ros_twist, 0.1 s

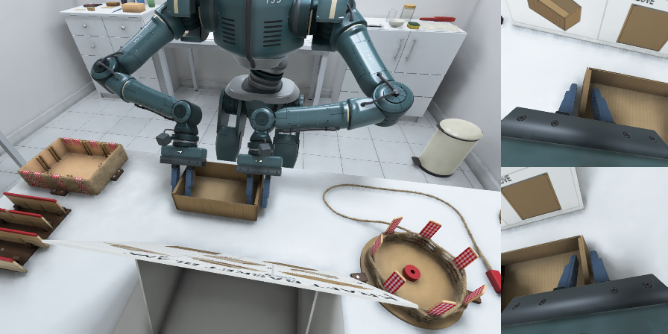R 504 -101 36, 65 6 -76, 8 -100 -2, 25. L 490 103 35, 64 8 -76, 6 -100 -5, 28. Base. Camera 883 182 527, -71 -17 -68, -23 97 0

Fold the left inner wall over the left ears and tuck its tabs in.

right_twist: {linear: {x: 0.000, y: 0.000, z: 0.000}, angular: {x: 0.00, y: 0.00, z: 0.00}}
right_gripper: {position: 0.025}
left_twist: {linear: {x: 0.001, y: -0.015, z: 0.024}, angular: {x: -0.19, y: -0.01, z: -0.02}}
left_gripper: {position: 0.028}
cmd_vel: {linear: {x: 0.000, y: 0.000}, angular: {z: 0.00}}
